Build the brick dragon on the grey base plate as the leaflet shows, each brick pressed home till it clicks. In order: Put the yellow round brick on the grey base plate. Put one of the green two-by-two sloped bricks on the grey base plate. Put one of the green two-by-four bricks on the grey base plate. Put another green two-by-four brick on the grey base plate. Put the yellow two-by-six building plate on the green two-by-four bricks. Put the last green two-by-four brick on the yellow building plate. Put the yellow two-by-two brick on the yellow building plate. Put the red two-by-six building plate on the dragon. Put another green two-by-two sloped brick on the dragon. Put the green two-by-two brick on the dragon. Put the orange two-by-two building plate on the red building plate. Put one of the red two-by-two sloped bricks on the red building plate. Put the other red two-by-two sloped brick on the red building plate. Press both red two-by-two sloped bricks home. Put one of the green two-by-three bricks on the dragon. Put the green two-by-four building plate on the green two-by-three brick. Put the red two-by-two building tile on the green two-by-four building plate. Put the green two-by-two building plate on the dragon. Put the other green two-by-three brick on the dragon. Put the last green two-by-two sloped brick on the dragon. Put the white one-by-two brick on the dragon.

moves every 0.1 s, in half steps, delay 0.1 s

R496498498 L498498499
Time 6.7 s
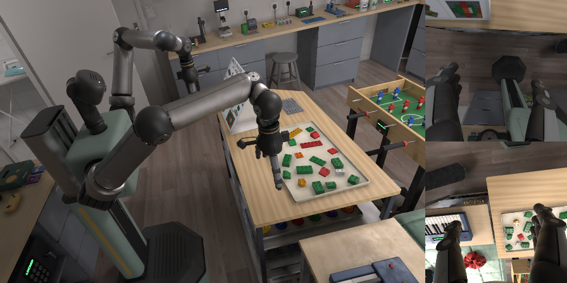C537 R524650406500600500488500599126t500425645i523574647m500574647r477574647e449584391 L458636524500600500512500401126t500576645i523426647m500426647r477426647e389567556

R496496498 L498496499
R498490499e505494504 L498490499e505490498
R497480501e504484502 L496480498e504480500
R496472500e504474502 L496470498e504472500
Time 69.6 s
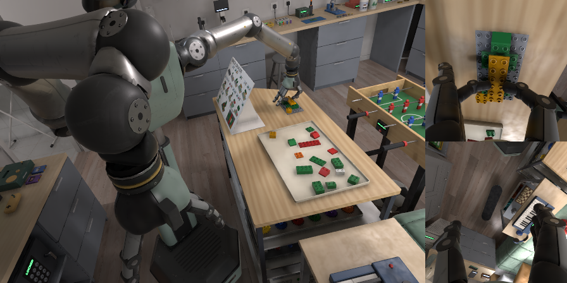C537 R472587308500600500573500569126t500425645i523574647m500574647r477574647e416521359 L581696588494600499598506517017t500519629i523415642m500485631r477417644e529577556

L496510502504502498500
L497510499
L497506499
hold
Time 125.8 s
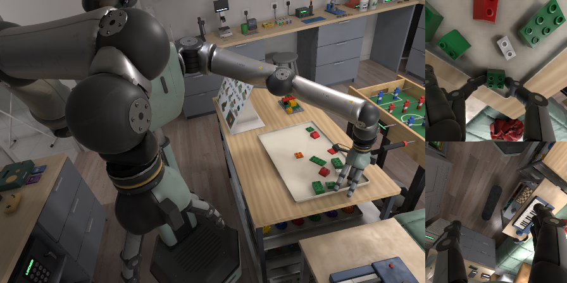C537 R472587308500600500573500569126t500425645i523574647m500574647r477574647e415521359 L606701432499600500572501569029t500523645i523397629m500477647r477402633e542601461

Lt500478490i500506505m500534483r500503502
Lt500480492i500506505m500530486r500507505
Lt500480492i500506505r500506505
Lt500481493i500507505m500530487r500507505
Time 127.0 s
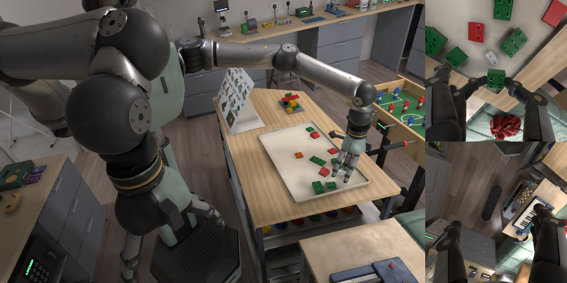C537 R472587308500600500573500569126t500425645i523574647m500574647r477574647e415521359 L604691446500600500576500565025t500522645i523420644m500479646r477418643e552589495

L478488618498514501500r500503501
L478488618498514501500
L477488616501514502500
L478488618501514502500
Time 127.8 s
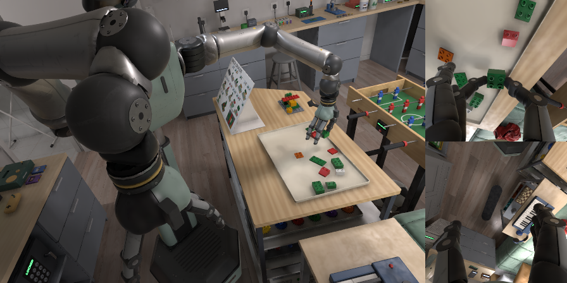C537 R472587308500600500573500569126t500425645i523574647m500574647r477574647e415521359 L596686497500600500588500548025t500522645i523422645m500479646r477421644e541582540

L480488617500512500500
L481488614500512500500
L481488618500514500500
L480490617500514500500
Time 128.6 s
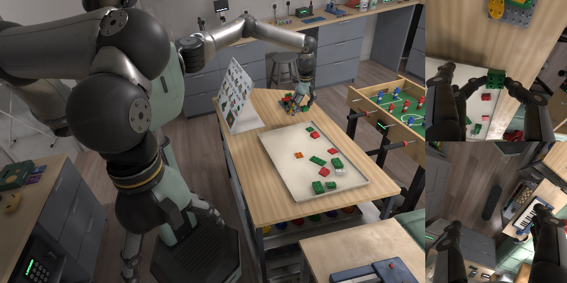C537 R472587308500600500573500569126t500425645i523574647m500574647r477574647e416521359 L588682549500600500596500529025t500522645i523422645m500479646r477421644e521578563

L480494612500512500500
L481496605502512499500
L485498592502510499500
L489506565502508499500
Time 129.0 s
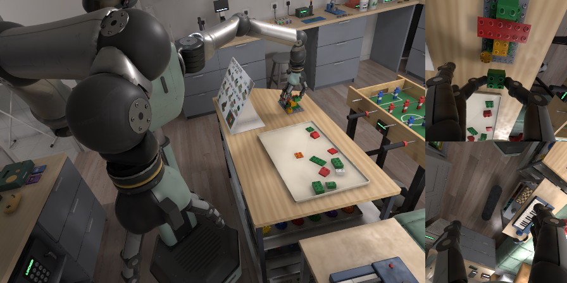C537 R472587308500600500573500569126t500425645i523574647m500574647r477574647e416521359 L584682573500600500598500519025t500522645i523422645m500479646r477421644e518577566

L494516535
L495518516500502500500
L497508504
hold
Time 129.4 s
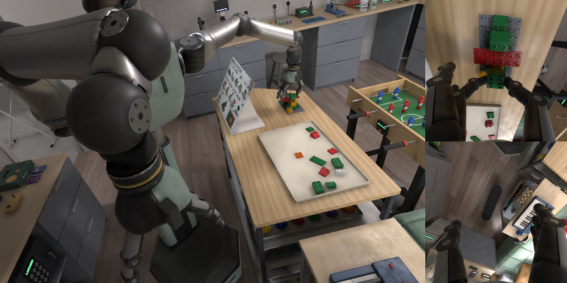C537 R472587308500600500573500569126t500425645i523574647m500574647r477574647e416521359 L583685580500600500599500516025t500522645i523422645m500479646r477421644e519577566

hold
hold
L497498499
L499504498
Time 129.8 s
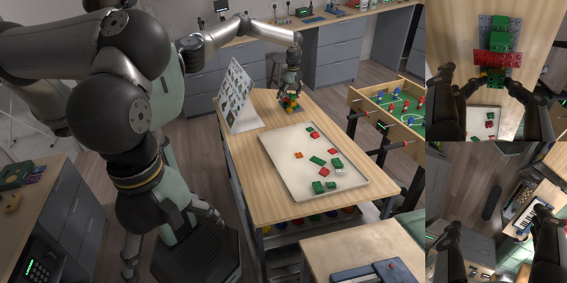C537 R472587308500600500573500569126t500425645i523574647m500574647r477574647e416521359 L583685580500600500599500516025t500522645i523422645m500479646r477421644e519577566

L500516500501500502500
L498520501
L499512498501500502500
L496504502
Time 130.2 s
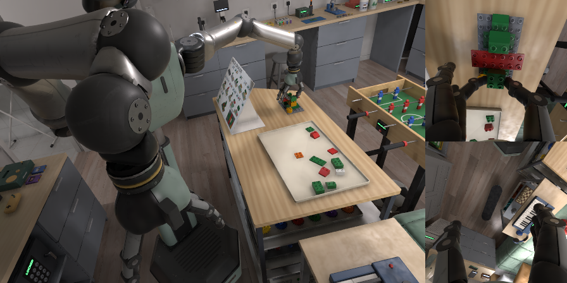C537 R472587308500600500573500569126t500425645i523574647m500574647r477574647e416521359 L584688580499600500599501516025t500522645i523422645m500479646r477421644e521578564

hold
hold
hold
L497498499
L496496500
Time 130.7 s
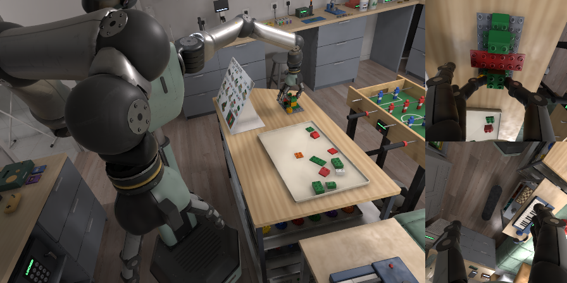C537 R472587308500600500573500569126t500425645i523574647m500574647r477574647e416521359 L584688580498600501599502516025t500522644i523422645m500479646r477421644e521578563

L496496502499500498500
L495498503
L496500500
L496504500499500498500
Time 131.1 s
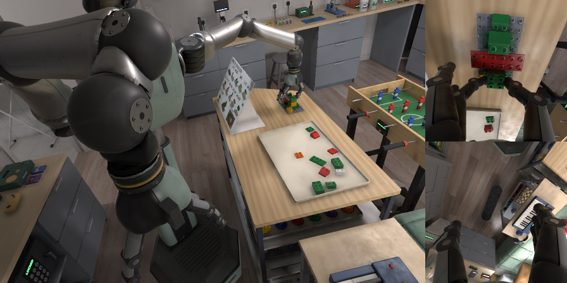C537 R472587308500600500573500569126t500425645i523574647m500574647r477574647e416521359 L584688580499600500599501516025t500522645i523422645m500479646r477421644e521578564

hold
hold
hold
L498506501
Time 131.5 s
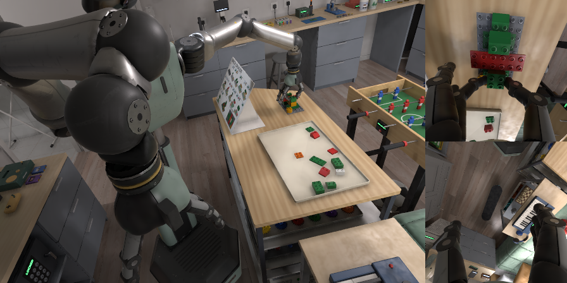C537 R472587308500600500573500569126t500425645i523574647m500574647r477574647e416521359 L583689580500600500599500517025t500522645i523422645m500479646r477421644e520578564

L498512501498500501500
L497514499
L497516499
Lt500481493m500530487r500501501
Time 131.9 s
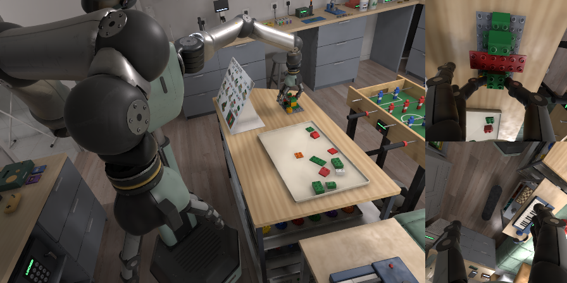C537 R472587308500600500573500569126t500425645i523574647m500574647r477574647e416521359 L584690580499600499599501517025t500522644i523422645m500479646r477421644e521579563

Lt500479492m500532486
L497506499t500478491m500534484
L497500499t500477491
L497500499
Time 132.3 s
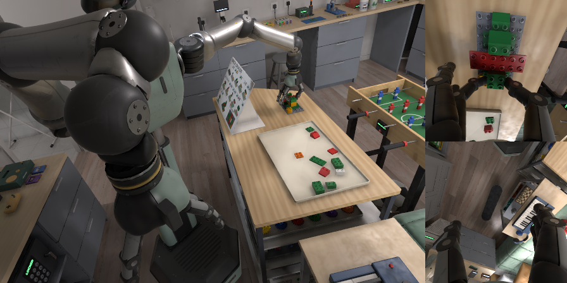C537 R472587308500600500573500569126t500425645i523574647m500574647r477574647e416521359 L584690580499600499599501517025t500522644i523422645m500479646r477422645e521579563

hold
hold
Lt500481493m500530487
Lt500488498i500496498m500520494r500496498
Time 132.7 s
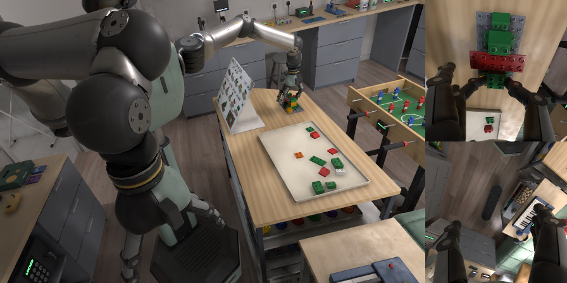C537 R472587308500600500573500569126t500425645i523574647m500574647r477574647e416521359 L584690580499600499599501517025t500522644i523422645m500479646r477422645e521578564

Lt500510506i500488493m500498504r500488493
Lt500538505i500486492m500469505r500485491
Lt500551500i500482488m500457502r500480486
L498500501t500545496i500487491m500455498r500485489
Lt500526495i500489491m500469495r500489492
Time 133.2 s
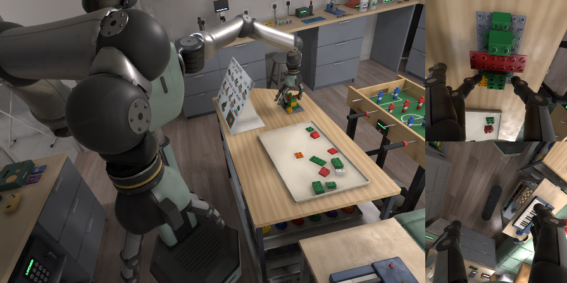C537 R472587308500600500573500569126t500425645i523574647m500574647r477574647e416521359 L584690580499600499599501517089t500555650i523406636m500449652r477405635e521578563

Lt500513496
Lt500506498
L496496497t500502499m500500499
L495486487t500497499m500505499
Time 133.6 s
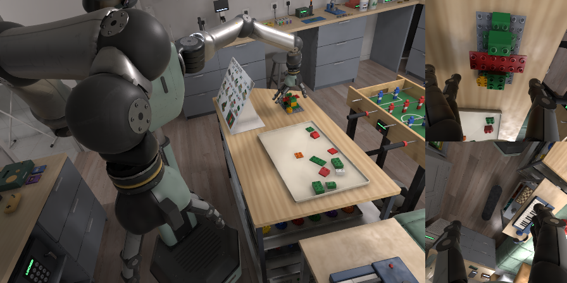C537 R472587308500600500573500569126t500425645i523574647m500574647r477574647e416521359 L583690580499600499599501516126t500574646i523398629m500426647r477397629e521578564

L492478472t500493499m500508499
L488482456t500491499m500509499
L486492444500502500500t500490499m500510500e489504508
L486498439t500491500m500511500
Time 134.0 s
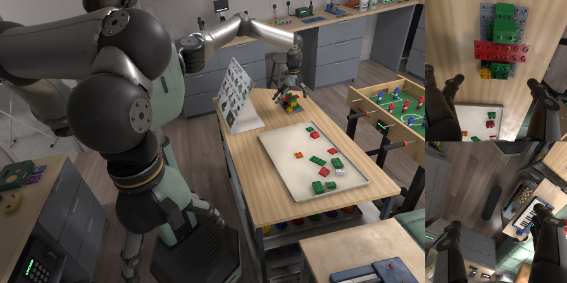C537 R472587308500600500573500569126t500425645i523574647m500574647r477574647e416521359 L582687573499600499599501516112t500566645i523397629m500436646r477397629e517577567

L487498437t500493500m500511500
L486500439t500494500m500512500
L486500439500502500500t500494500m500512500
L486500439t500493500m500512496
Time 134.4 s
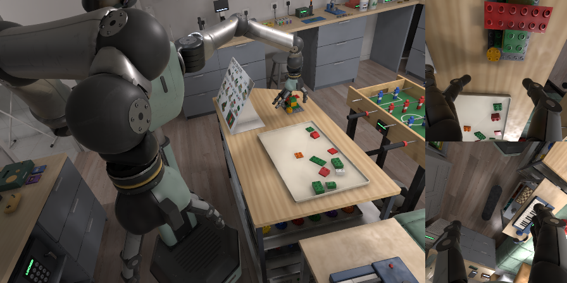C537 R472587308500600500573500569126t500425645i523574647m500574647r477574647e416521359 L580687561499600499599501516093t500558645i523397629m500447646r477397629e516577567

L486502439t500493499m500512491
L485502438t500492499m500511487
L485502438500502500500t500491498m500510487
L486504439t500491495m500510492
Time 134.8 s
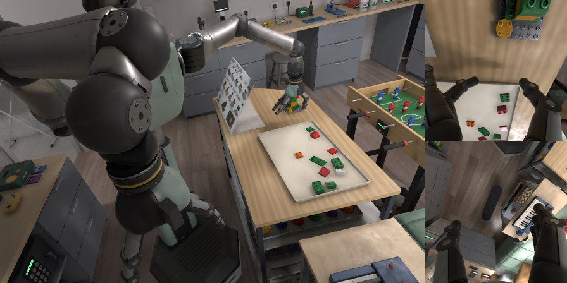C537 R472587308500600500573500569126t500425645i523574647m500574647r477574647e416521359 L578688546500600500599500515067t500550645i523397629m500465636r477397629e518577566

L486504439t500490492m500510496
L487504437t500490489m500509499
L486502439500502500500t500490488m500505500e518512484
L486502439t500490491m500504500
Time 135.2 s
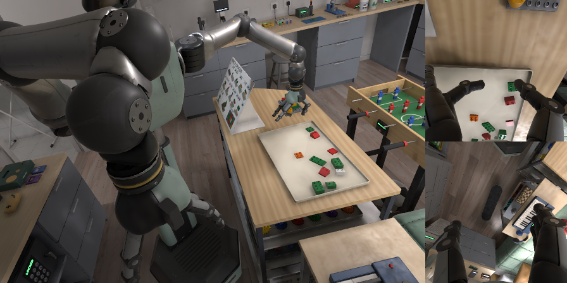C537 R472587308500600500573500569126t500425645i523574647m500574647r477574647e416521359 L576689534500600500599500514047t500539638i523397629m500475631r477397629e520578564

L488502439t500492495
L486504439t500493498
L486504439500502500500t500494500
L486502439
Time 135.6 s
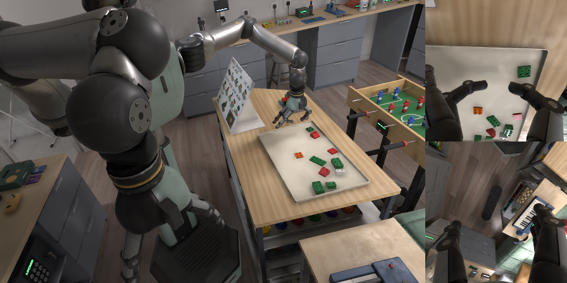C537 R472587308500600500573500569126t500425645i523574647m500574647r477574647e416521359 L573691519500600500599501513032t500528628i523397629m500478631r477397629e526580560

L486502439t500495499i500502502m500504498r500501501
L486502439t500499500i500500501m500499500r500501500
L487502437500502500500t500501500m500501500
L487504437t500499501m500498501r500499499
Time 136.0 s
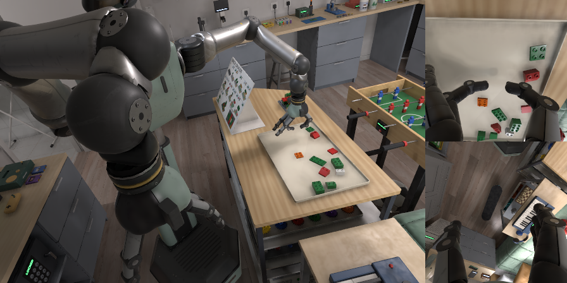C537 R472587308500600500573500569126t500425645i523574647m500574647r477574647e416521359 L570692505499600500599501512027t500524629i523397629m500480630r477399630e532581553

L486504439t500499500r500496496
L486502439i500498498r500496496
L486502439499502498500i500498498
L486502439r500496496
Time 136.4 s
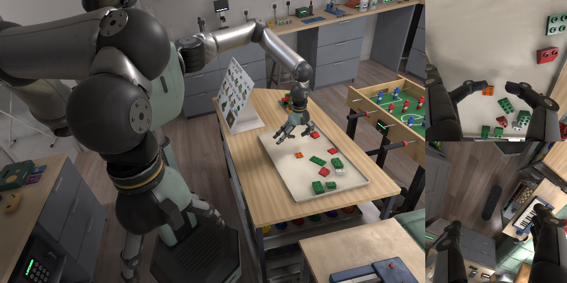C537 R472587308500600500573500569126t500425645i523574647m500574647r477574647e415521359 L568693491500600500599501512028t500524629i523399631m500479631r477400632e537582546

L488504443r500496496
L489516449r500496496
L491526462502502499500i500497497
L494518480
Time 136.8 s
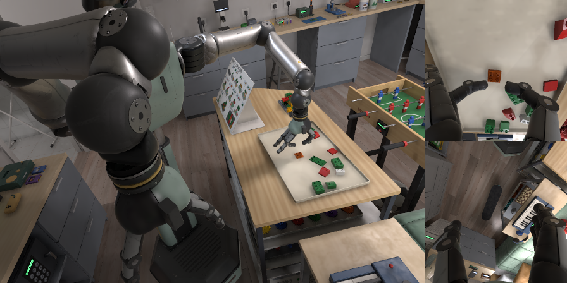C537 R472587308500600500573500569126t500425645i523574647m500574647r477574647e415521359 L566695481500600499599500511028t500524629i523399631m500479631r477400632e542584539

L495504494500500500500
L496498502
hold
hold
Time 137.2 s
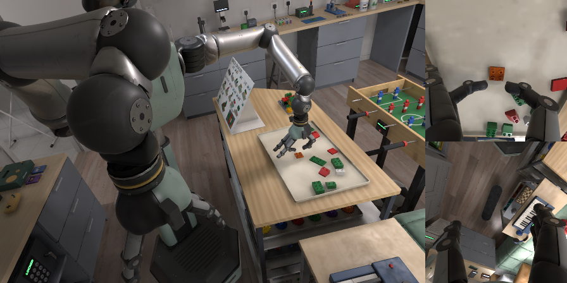C537 R472587308500600500573500569126t500425645i523574647m500574647r477574647e415521359 L566698478500600500599500510028t500524629i523399631m500479631r477401632e543585536

hold
L497510499
L496524502
L496528502
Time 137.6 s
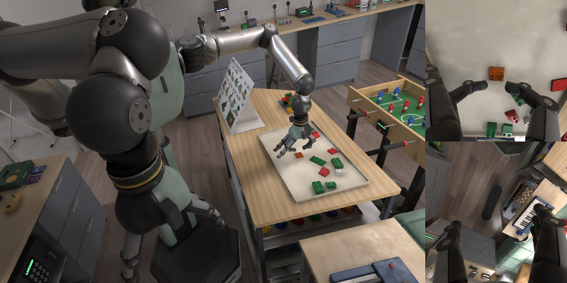C537 R472587308500600500573500569126t500425645i523574647m500574647r477574647e415521359 L566699478500600500599500510028t500524629i523399631m500479631r477401632e543585536

L496522500
L497514499
L498508501
hold
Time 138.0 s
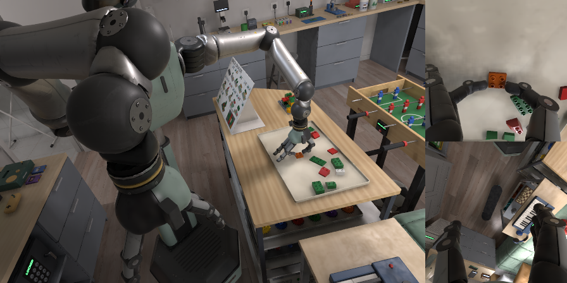C537 R472587308500600500573500569126t500425645i523574647m500574647r477574647e415521359 L566704478500600500599500511028t500524629i523399631m500479631r477401632e544587534

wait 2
Lt500496500i500498498m500503500r500497497
Lt500495500m500505500
hold
Lt500496500m500505500
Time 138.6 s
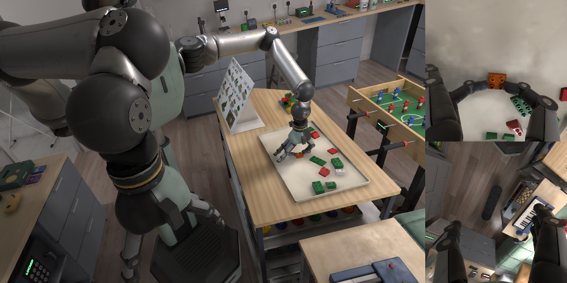C537 R472587308500600500573500569126t500425645i523574647m500574647r477574647e415521359 L566705478500600500599500510023t500521629i523400631m500480631r477401633e544587534

Lt500497500m500505500r500496496
Lt500497500m500505500
Lt500501499m500502499
Lt500499498i500499499m500505497r500498498
Lt500497497i500503503m500508495r500501501
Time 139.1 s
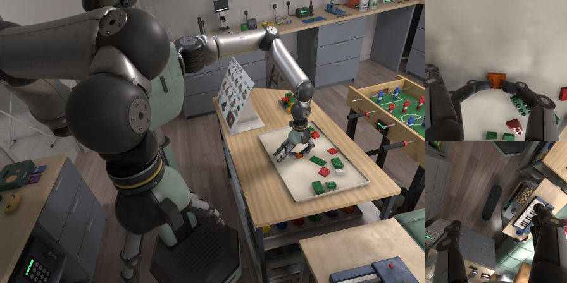C537 R472587308500600500573500569126t500425645i523574647m500574647r477574647e415521359 L566704478500600500599500510017t500519630i523400632m500484632r477402633e544587534

Lt500496497i500506505r500504503
Lt500494497i500507505m500509496r500505504
Li500507505r500506504
Lr500506504
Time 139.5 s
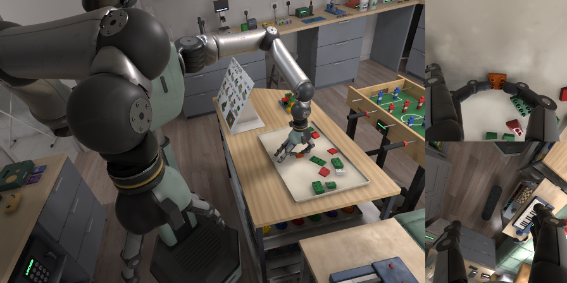C537 R472587308500600500573500569126t500425645i523574647m500574647r477574647e415521359 L566705478500600500599500510017t500520629i523407637m500485631r477406637e544587534

Li500506504
Li500506504r500505503
L497496499
L497490499r500505503
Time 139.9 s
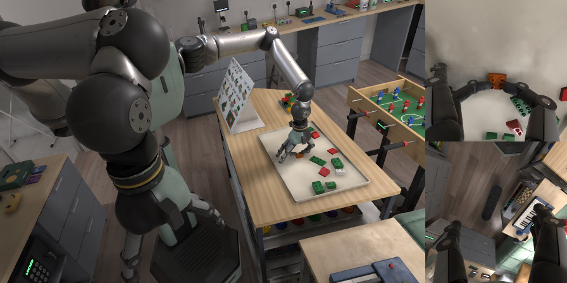C537 R472587308500600500573500569126t500425645i523574647m500574647r477574647e415521359 L566705478500600500599500510017t500520629i523412640m500485631r477411640e544587534

L498484501
L498472501
L497458504
L500452522
